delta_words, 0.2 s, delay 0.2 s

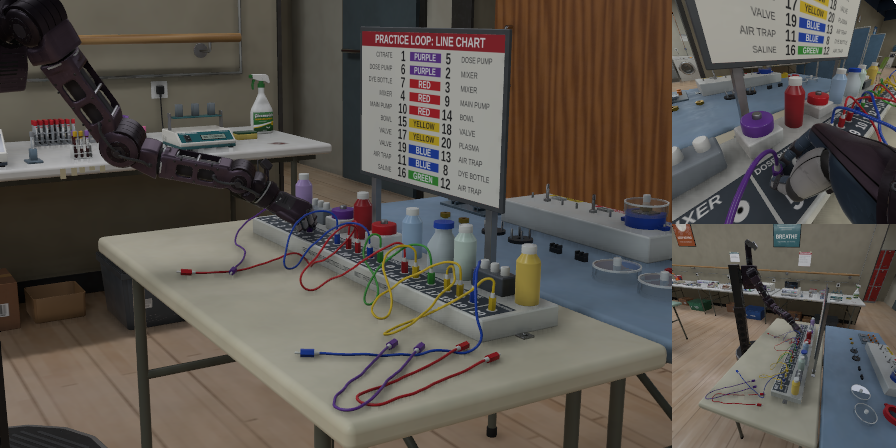R -64 470 2029, 34 76 55, 86 -1 -51, 1, tips 12 30 104, 15 49 106, 6 38 53, -8 36 47, -18 35 42. Base. Camera 526, 0 22 97, 100 0 0

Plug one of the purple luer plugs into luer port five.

R left 4 up 9 near 4 tipaway 0 open 14t500490500i497511499m500499505r500500503l500498504 B500500500
